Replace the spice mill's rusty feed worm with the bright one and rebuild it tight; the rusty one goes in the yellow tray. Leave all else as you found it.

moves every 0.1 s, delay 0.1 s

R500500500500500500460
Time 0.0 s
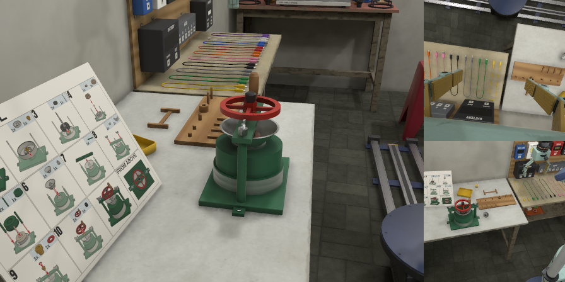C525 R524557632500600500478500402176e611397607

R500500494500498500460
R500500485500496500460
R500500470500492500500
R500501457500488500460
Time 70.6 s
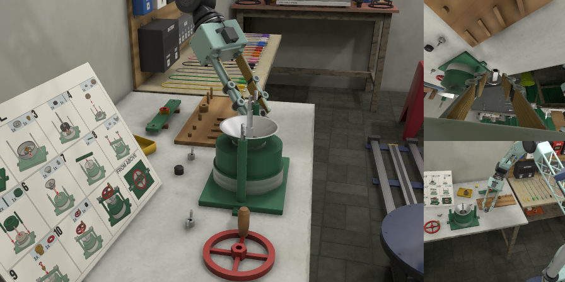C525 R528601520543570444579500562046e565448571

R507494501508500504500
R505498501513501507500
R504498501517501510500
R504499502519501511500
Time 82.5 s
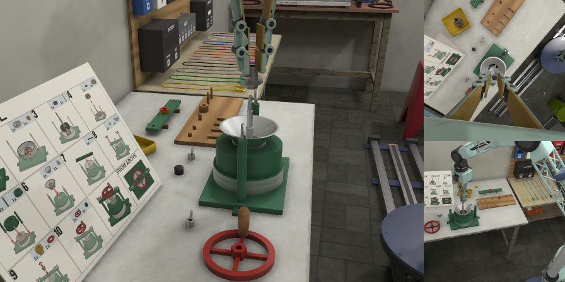C525 R521560471501600501596499530022e607412520

hold
hold
R500506500
R500513500
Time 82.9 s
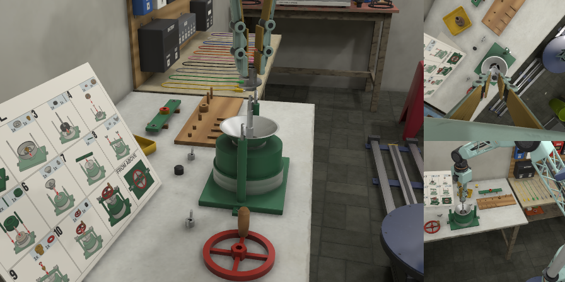C525 R521560470500600500596500530022e607412520

R500519500
R500522500
R500527500
R500532500
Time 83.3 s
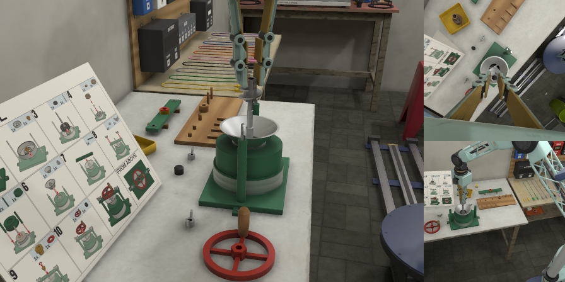C525 R521567470500600500596500530022e604415519

R500531500
R500526500
R500522500
R500522500
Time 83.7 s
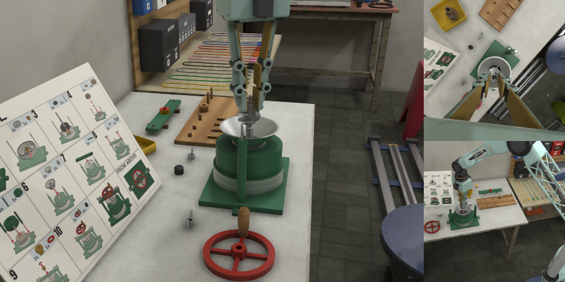C525 R521579470501600500596500530022e600421516

R500520500
R500517500
R500512500
R500507500
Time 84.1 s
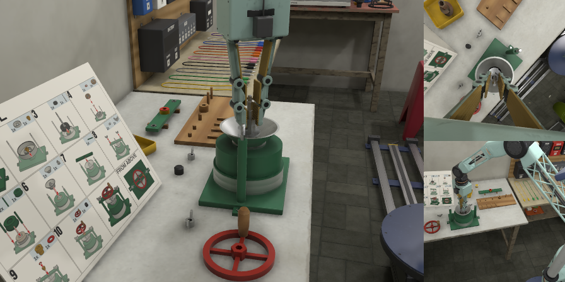C525 R521589470500600500596500530022e597426514

hold
hold
R500501500500500500517
hold
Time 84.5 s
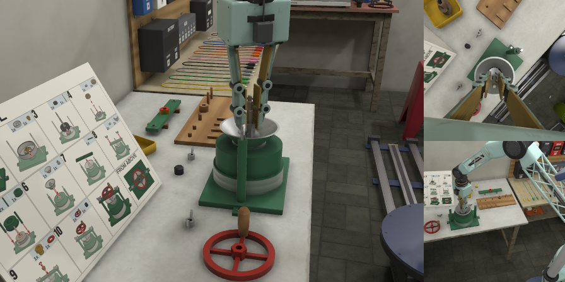C525 R521590470500600500596500530022e597426514

hold
hold
hold
hold
R500495500
